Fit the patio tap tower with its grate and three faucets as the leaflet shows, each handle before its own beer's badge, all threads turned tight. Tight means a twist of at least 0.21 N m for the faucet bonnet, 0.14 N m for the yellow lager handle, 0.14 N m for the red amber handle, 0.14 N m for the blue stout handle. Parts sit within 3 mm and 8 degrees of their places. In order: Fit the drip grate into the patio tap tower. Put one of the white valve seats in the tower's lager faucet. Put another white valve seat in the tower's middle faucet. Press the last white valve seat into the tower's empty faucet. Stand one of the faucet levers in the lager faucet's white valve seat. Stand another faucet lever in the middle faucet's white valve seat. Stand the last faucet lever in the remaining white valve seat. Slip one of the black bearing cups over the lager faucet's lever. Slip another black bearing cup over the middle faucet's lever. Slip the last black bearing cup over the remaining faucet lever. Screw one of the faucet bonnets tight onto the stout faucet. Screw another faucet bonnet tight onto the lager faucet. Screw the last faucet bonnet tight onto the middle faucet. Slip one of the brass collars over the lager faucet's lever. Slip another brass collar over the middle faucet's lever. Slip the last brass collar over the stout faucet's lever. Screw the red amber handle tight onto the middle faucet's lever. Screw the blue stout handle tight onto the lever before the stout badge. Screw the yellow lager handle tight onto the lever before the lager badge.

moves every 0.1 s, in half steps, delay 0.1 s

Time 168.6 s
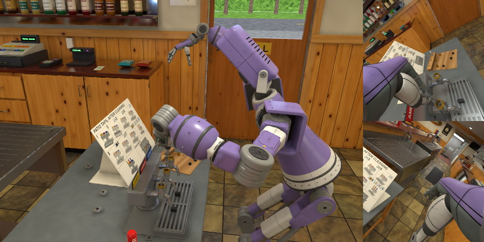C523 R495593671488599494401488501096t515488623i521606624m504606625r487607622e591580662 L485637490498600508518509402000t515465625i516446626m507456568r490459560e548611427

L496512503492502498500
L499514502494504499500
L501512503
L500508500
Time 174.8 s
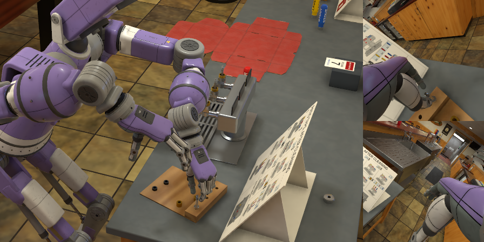C534 R498696508513599504598488484096t515488623i521606624m504606625r487607622e405683531 L522783579499600500440500580012t515472625i515434625m507456574r490460566e512724674

L500508500
hold
hold
Lt500496500i500502500
Lt500494500i500504500
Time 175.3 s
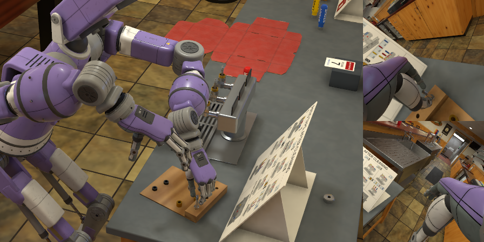C534 R498696508513599504598488484096t515488623i521606624m504606625r487607622e405683531 L522785579500600500440500580012t515472625i515434625m507456574r490460566e512726674

Lt500494500i500504500
Lt500494500i500505500
Lt500495500i501505500
Lt500495500i501505500
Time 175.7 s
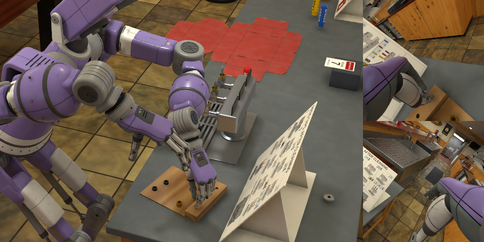C534 R498696508513599504598488484096t515488623i521606624m504606625r487607622e405683531 L522785579500600500440500580002t515464625i515439625m507456574r490460566e512726674

Lt500495500i501505500
Lt500499499i500502500
Lt500495498i500504498m500500498r500500499
Lm500500497r500500497
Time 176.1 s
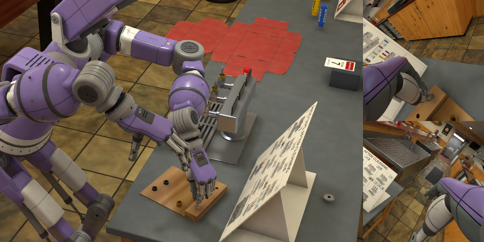C534 R498696508513599504598488484096t515488623i521606624m504606625r487607622e405683531 L522785579500600500440500580000t515462625i516442626m507456574r490460566e512726674

Lt501493498i501505498m500500497
Li501505499m500500497r500500497
L500500500500502500500m500500497r500499498
Lt500495499r500499498
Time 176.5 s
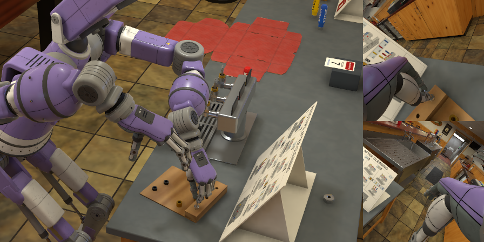C534 R498696508513599504598488484096t515488623i521606624m504606625r487607622e405683531 L522785579500600500440500580000t515461624i516443625m507456571r490460562e512726674

L500500500500500500500
L500496500e500490494
L500492500
L500484500
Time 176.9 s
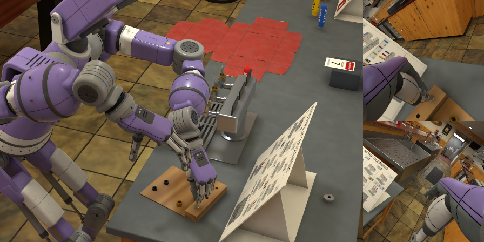C534 R498696508513599504598488484096t515488623i521606624m504606625r487607622e405683531 L522784579500600500440500580000t515461625i516443626m507456569r490459561e512726674

L500478500
L500472500
L500470500
L500474500
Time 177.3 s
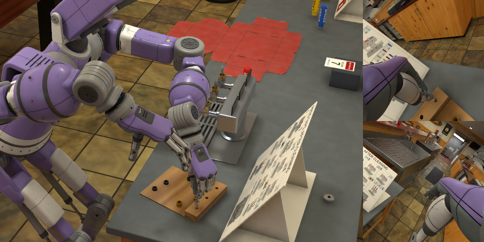C534 R498696508513599504598488484096t515488623i521606624m504606625r487607622e405683531 L522780579500600500440500580000t515461625i516443626m507456569r490459561e512723674

L500480500
L500490500
hold
Lt501494498m500500499
